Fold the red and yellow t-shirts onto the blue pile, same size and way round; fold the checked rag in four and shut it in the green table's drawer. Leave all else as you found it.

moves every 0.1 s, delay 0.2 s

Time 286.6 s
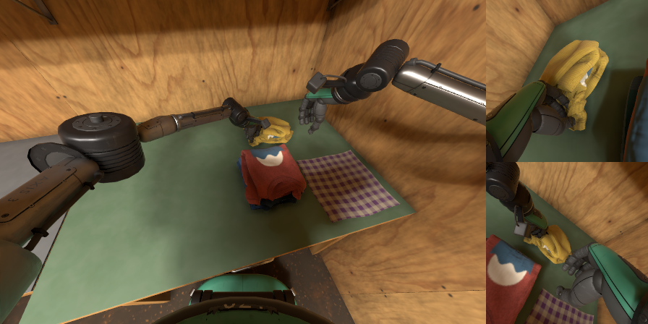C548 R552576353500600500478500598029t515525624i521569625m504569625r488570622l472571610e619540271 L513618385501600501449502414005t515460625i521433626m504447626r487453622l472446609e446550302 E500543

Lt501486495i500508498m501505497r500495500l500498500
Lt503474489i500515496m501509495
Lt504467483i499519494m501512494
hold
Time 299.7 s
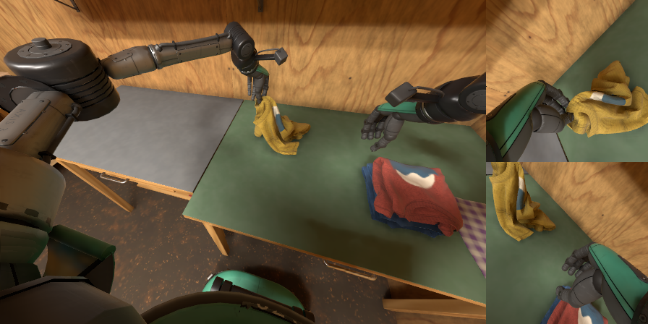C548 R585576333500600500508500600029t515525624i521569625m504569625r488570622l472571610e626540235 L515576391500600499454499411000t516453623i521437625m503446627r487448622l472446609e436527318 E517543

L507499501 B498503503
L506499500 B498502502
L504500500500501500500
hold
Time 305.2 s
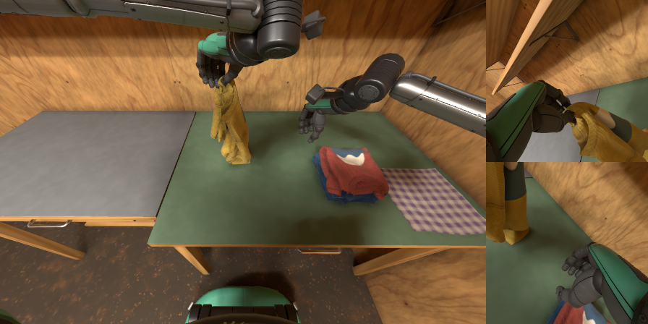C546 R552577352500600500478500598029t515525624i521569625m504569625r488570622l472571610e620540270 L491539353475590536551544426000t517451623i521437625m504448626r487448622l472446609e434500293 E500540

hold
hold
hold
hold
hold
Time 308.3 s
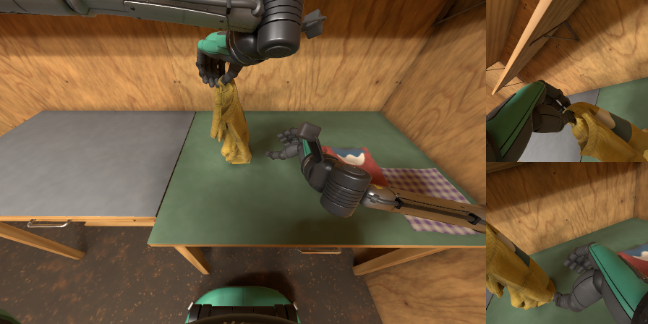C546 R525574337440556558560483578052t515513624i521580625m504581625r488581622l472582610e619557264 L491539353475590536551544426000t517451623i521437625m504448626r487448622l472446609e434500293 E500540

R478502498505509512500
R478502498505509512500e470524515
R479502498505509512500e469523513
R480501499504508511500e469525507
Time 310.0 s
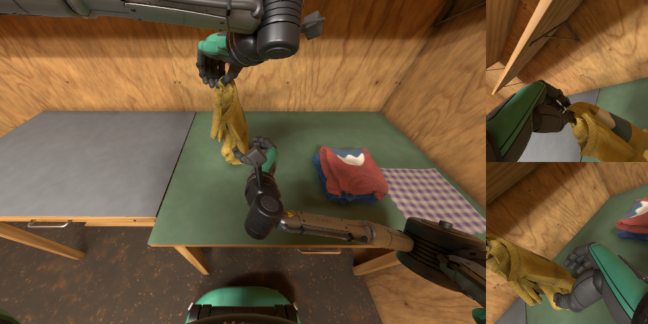C546 R505576338445525580582500557052t515513624i521580625m504581625r488581622l472583610e591583274 L491539354475590536551544426000t517451623i521437625m504448626r487448622l472446609e434500293 E500540

R489505516
R491505516
R493504516500500501500
R496504514
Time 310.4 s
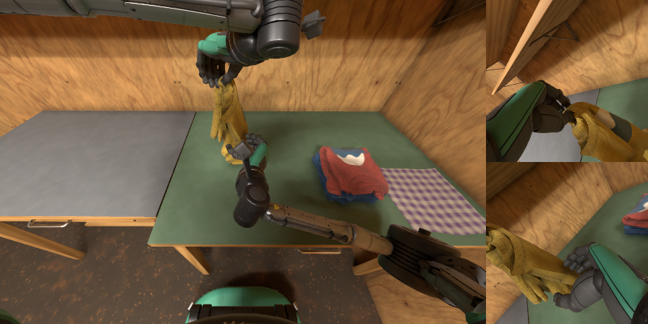C546 R501577344445525580582499557052t515513624i521580625m504581625r488581622l472583610e585588272 L491539354475590536551544426000t517451623i521437625m504448626r487448622l472446609e434500293 E500540

R498502511
hold
R500500501
hold
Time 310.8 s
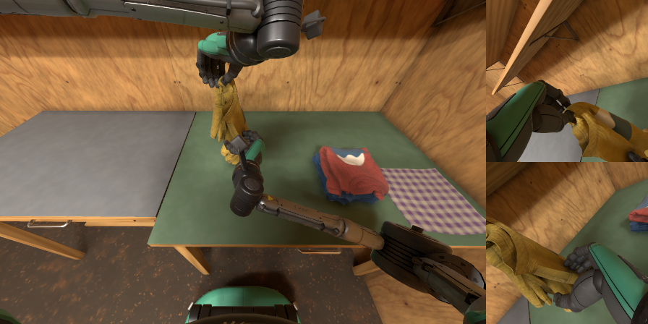C546 R499579349445525580582500557052t515513624i521580625m504581625r488581622l472583610e582588274 L491539354475590536551544426000t517451623i521437625m504448626r487448622l472446609e434500293 E500540

R500500500
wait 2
Rt500506500i500496500m500495500r500495500l500497500
Rt500507500i500495500
Ri500495500m500495500r500495500l500497500
Rt500504500i500495500m500495500r500495500l500497500
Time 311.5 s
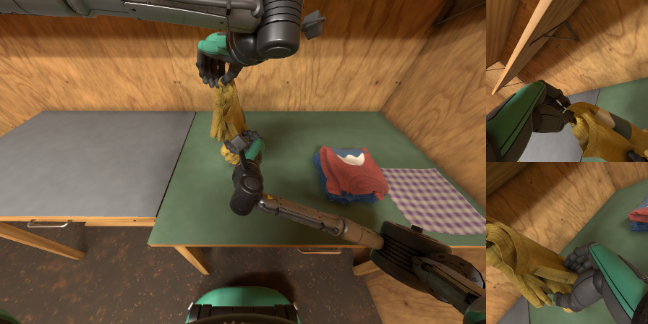C546 R499579349445525580582500557047t515516624i521578625m504578625r488578622l472581610e582588274 L491539354475590536551544426000t517451623i521437625m504448626r487448622l472446609e434500293 E500540

Rt500504500i500495500m500495500r500495500l500497500
Ri500495500m500495500r500495500l500497500
Rt500504500i500495500m500495500r500495500l500497500
Rt500504500i500495500m500495500r500495500l500497500
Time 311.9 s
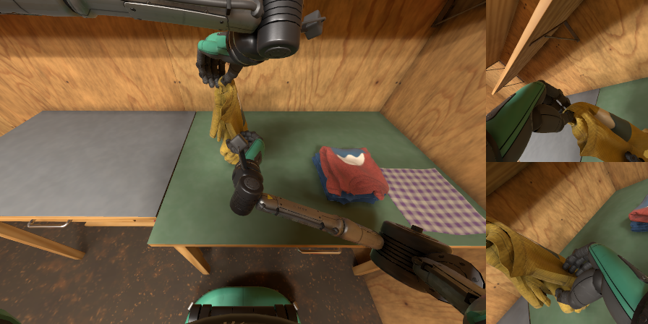C546 R499579349445525580582500557035t515522624i521572625m504572625r488572622l472577610e582588274 L491539354475590536551544426000t517451623i521437625m504448626r487448622l472446609e434500293 E500540

Rt500504500i500495500m500495500r500495500l500497500
Rt500504500i500495500m500495500r500495500l500496500
Rt500504500i500495500m500495500r500495500l500496500
Rt500504500i500495500m500495500r500495500l500496500
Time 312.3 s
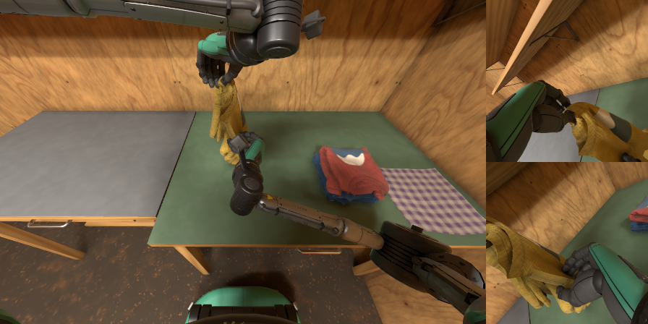C546 R499579349445525580582500557024t515526624i521565625m504566625r488566622l472573610e582588274 L491539354475590536551544426000t517451623i521437625m504448626r487448622l472446609e434500293 E500540

Rt500504500i500495500m500495500r500495500l500495500
Rt500504500i500495500m500495500r500495500l500494500
Rt500505500i500494500m500495500r500494500l501494500
Rt500505500i500494500m500495500r500494500l501494499
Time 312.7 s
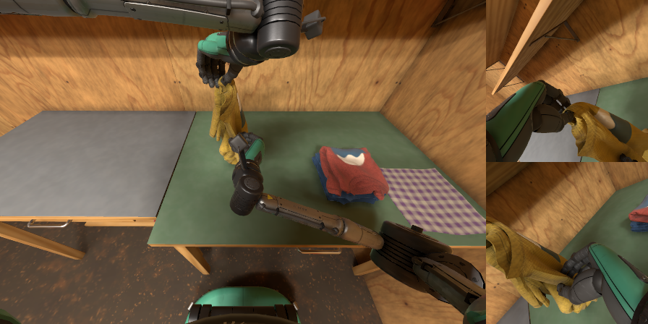C546 R499579349445525580582500557013t515531624i521559626m504559626r488559622l472568610e582588274 L491539354475590536551544426000t517451623i521437625m504448626r487448622l472446609e434500293 E500540

Rt500505500i500494500m500495500r500494500l500494500
Rt500505500i500494499m500494500r500494500l500494500
Rt500505500i500493499m500494500r500494500l500495500
Rt500506499m500494499l500494500
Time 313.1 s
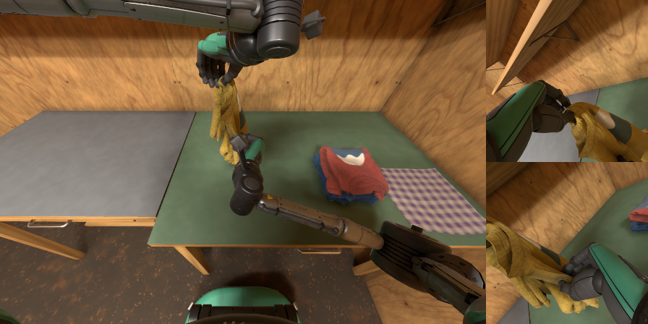C546 R499579349445525580582500557001t515536625i521553626m504553626r488552622l472560609e582588274 L491539354475590536551544426000t517451623i521437625m504448626r487448622l472446609e434500293 E500540

Rt500506499i500496499m500497499l500494500
Rt501515495i499492497m500495497l500493500
Rt502527490i498487495m501492496
Rt504536483i497481491m501489494
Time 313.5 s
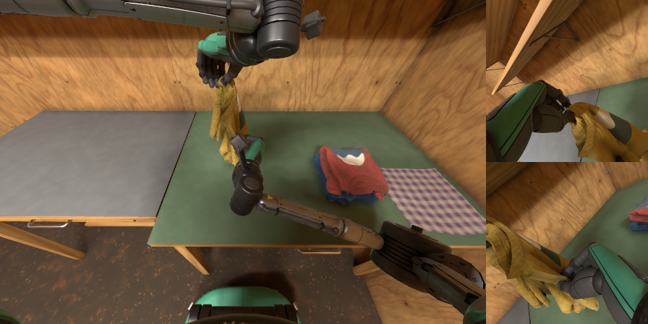C546 R499579349445525580582500557000t515536626i521551626m504550627r488547622l472552610e582588274 L491539354475590536551544426000t517451623i521437625m504448626r487448622l472446609e434500293 E500540

Ri498480491
hold
hold
hold
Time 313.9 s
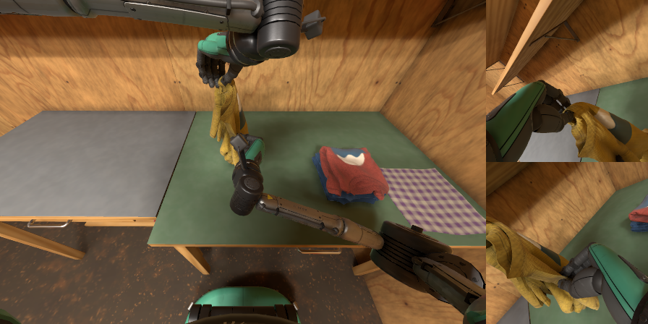C546 R499579349445525580582500557000t516538625i522551626m503549626r488547622l472549609e582588274 L491539354475590536551544426000t517451623i521437625m504448626r487448622l472446609e434500293 E500540

hold
hold
hold
hold
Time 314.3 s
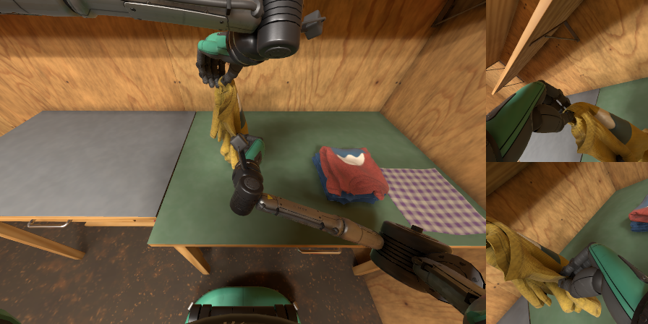C546 R499579349445525580582500557000t516539625i522552626m503547625r488547622l472549609e582588274 L491539354475590536551544426000t517451623i521437625m504448626r487448622l472446609e434500293 E500540

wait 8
B498500500
B491500500
B478501500
B464501500
B452502501
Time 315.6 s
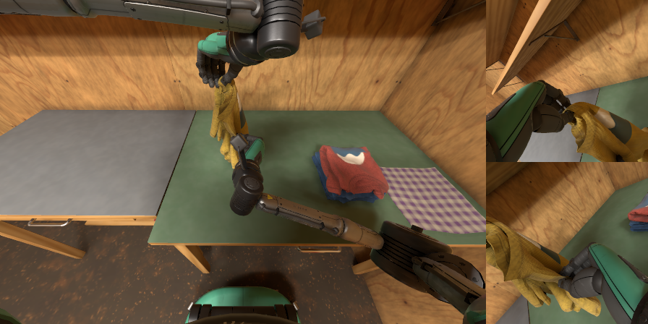C546 R499579349445525580582501557000t516539625i522552626m503547625r488547622l472549609e582588274 L491539353475590535551543425000t517451623i521437625m504448626r487448622l472446609e434500293 E500540

B443502501
B437502500
B435502500
B437502501
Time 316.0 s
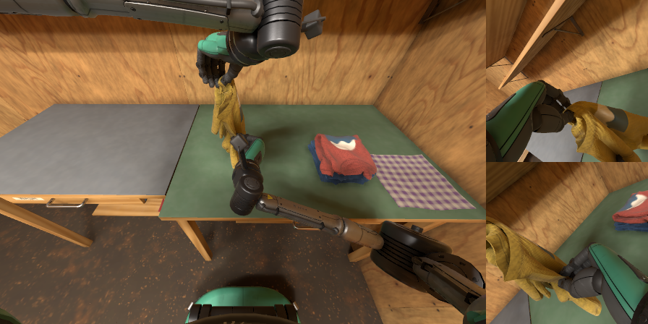C546 R499579349445525580582500557000t516539625i522552626m503547625r488547622l472549609e582588277 L491539354475590536551544426000t517451623i521437625m504448626r487448622l472446609e434500297 E500540

B442502501
B450502500
B460502500
B474501500
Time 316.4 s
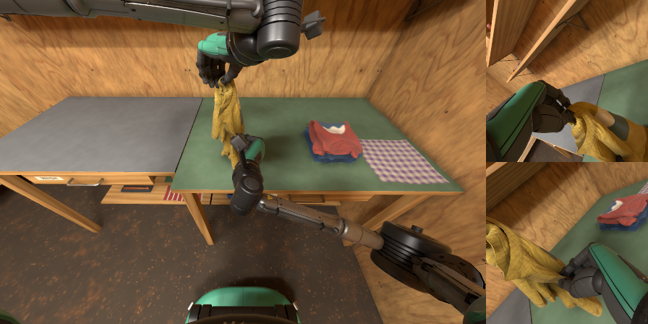C546 R499579350445525580582500557000t516539625i522552626m503547625r488547622l472549609e582588277 L491539354475590536551544426000t517451623i521437625m504448626r487448622l472446609e434500297 E500540

B488500500
hold
hold
hold
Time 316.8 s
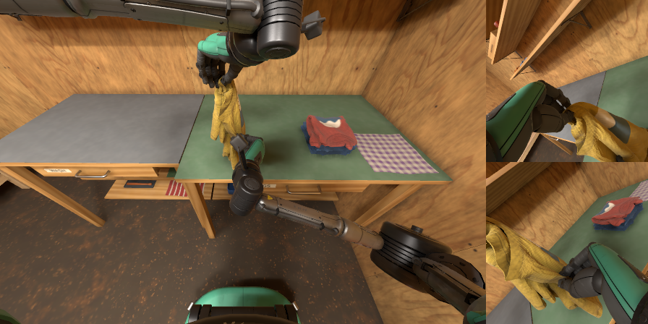C546 R499579350445525580582500557000t516539625i522552626m503547625r488547622l472549609e582588275 L491539354475590536551544426000t517451623i521437625m504448626r487448622l472446609e434500295 E500540

hold
hold
hold
hold
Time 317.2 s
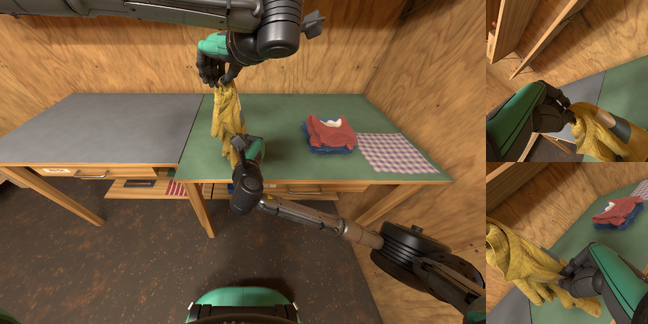C546 R499579349445525580582500557000t516539625i522552626m503547625r488547622l472549609e582588274 L491539354475590536551544426000t517451623i521437625m504448626r487448622l472446609e434500294 E500540

hold
hold
hold
hold
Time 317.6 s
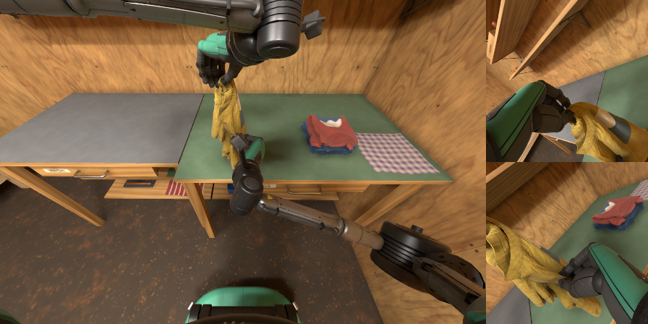C546 R499579349445525580582500557000t516539625i522552626m503547625r488547622l472549609e582588274 L491539354475590536551544426000t517451623i521437625m504448626r487448622l472446609e434500293 E500540

hold
hold
hold
hold
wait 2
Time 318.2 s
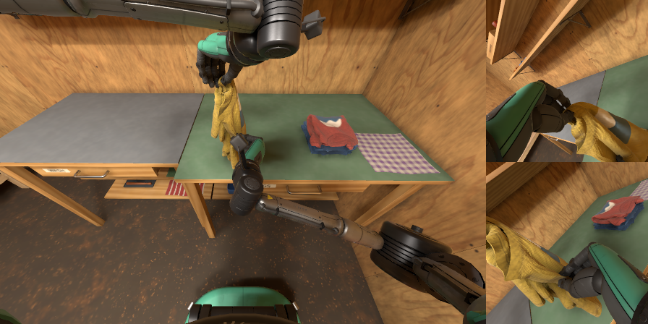C546 R499579349445525580582500557000t516539625i522552626m503547625r488547622l472549609e582588274 L491539354475590536551544426000t517451623i521437625m504448626r487448622l472446609e434500293 E500540

hold
R503498500500498499500 L499500499500502499500
R507496500500496497500 L498500499500503499500e492496496
R511494500499494495500 L497500498500505499500e489494494
R513492500499492493500 L497501498500507498500
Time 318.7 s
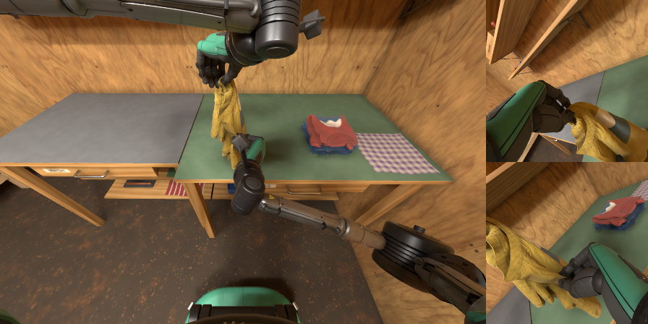C546 R500579349444525579582499558000t516539625i522552626m503547625r488547622l472549609e583588274 L491539353476590536550543425000t517451623i521437625m504448626r487448622l472446609e433500293 E500540

R515491500499490492500 L496502497499508497500
R515491500499490492500 L495502497499509497500
R515491500499490492500 L495501497499509497500
R515490500499489491500 L496501497499509497500
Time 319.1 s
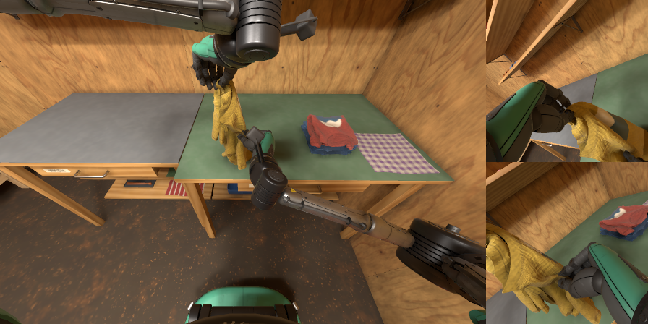C546 R505576349438533571574493567000t516539625i522552626m503547625r488547622l472549609e592583273 L490540353483591538543541420000t517451623i521437625m504448626r487448622l472446609e428499291 E500540

R514490500499489491500 L496501497499509497500
R514489500499490492500e526475496 L497502496500509497500
R512489499499490492500 L496502496500509497500
R511489499499490492500 L496501496499509497500
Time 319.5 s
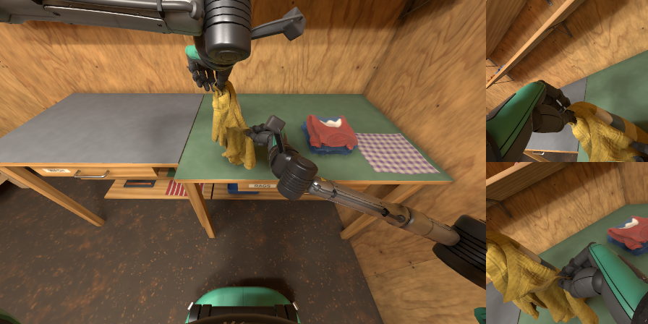C546 R511572349433541561562485577000t516539625i522552626m503547625r488547622l472549609e603575271 L488541352491592538534539414000t517451623i521437625m504449626r487448622l472446609e419501289 E500540

R510489500499489491500 L496501497499509497500
R510489500499489491500 L497501497500510497500
R509488500499489492500 L497502496500510497500e481504489
R507489499499490492500 L497501496499509497500e483505490
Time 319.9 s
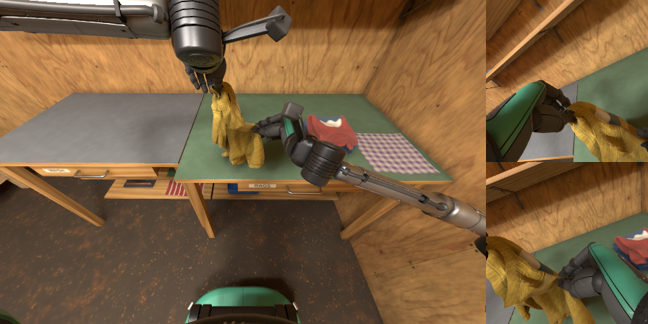C546 R515568349430551551548480586000t516539625i522552626m503547625r488547622l472549609e612565269 L487541350500592538524537410000t517451623i521437625m504449626r487448622l472446609e412504286 E500540

R507488499499490491500 L497501496499509497500e483506490
R507489499499490491500 L497501496499509498500
R507488499499489492500 L496501497500509497500
R507489498499489492500 L497501496499509497500
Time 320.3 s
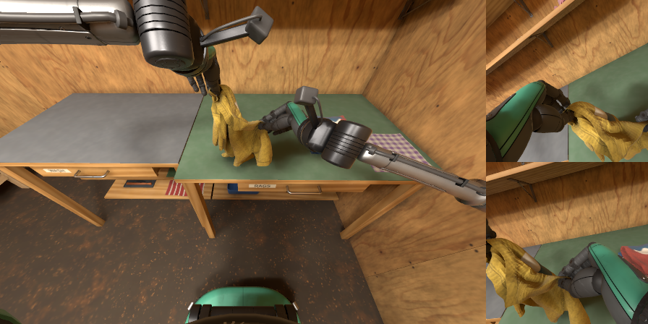C546 R518564348431560540532476592000t516539625i522552626m503547625r488547622l472549609e618557267 L487542349508593537513536408000t517451623i521437625m504449626r487448622l472446609e404506282 E500540

R506488498499490492500 L497501496499509497500
R506487497499490491500 L497500496500509497500
R505487497499490491500 L497501495500509497500
R505487497499489492500 L497501495499509497500
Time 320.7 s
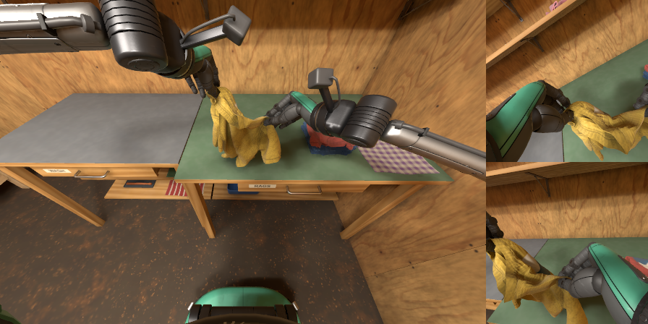C546 R521560347433569529515475596000t516539625i522552626m503547625r488547622l472549609e621549266 L486543347516592535502535406000t517451622i521437625m504449626r487448622l472446609e398510278 E500540

R504487496499489492500t503533484 L497502495499509497500
R503486495499490491500 L498501495499510497500
R502485495499490491500 L498501494500510497500
R501485494499489492500 L498501493500509497500
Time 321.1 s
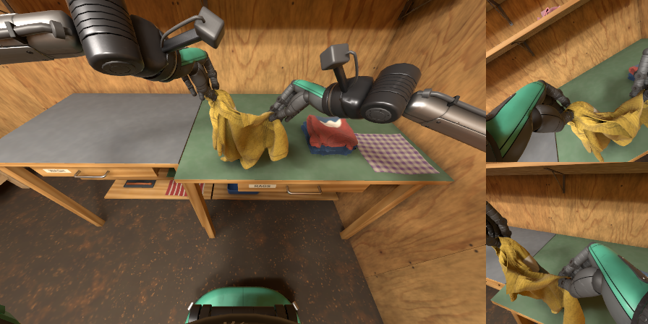C546 R523555345439577518498476597000t516540625i522552626m503547625r488547622l472549609e622544265 L485544345524592531491534406000t517451622i521437625m504449626r487448622l472446609e392514273 E500540

R500484493499490493500 L498503492499508497500
R499484492499491493500 L500503490499508498500
R499483489499492493500 L501503487500507498500
R500482485499493494500 L501504484500506498500
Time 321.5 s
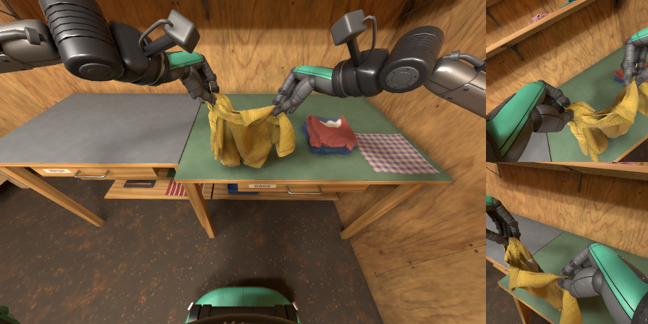C546 R524549342446584508482478596000t516540625i522552626m503547625r488547622l472549609e621540267 L484545342531591527481534408000t517451622i521437625m504449626r487448622l472446609e388517269 E500540

R500481481499494495500 L502506481499506498500
R500481479499494495500 L503506479499506498500
R499480478499494495500e501489500 L503506478500505498500
R499482479499494495500e500488501 L503506479500505499500e494502489
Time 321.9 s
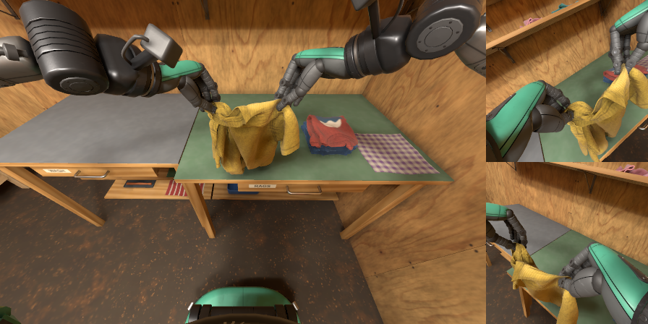C546 R524542336452588503471482594000t516540625i522552626m503547625r488547622l472549609e621537269 L485547335536590524473534410000t518451622i521437625m504450626r487448622l472446609e385520265 E500540

R500485482499495496500 L503505482499504499500
R500489487500496497500 L502503487499503499500
R500493493 L501502493
hold
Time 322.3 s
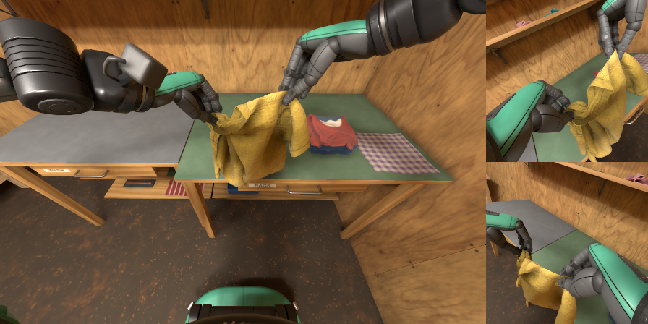C546 R524535327458591498463484592000t516540625i522552626m503547625r488547622l472549609e621533269 L487549327539590521469534411000t518451622i521437625m504450626r487448622l472446609e382521260 E500540

L500500500
hold
hold
hold
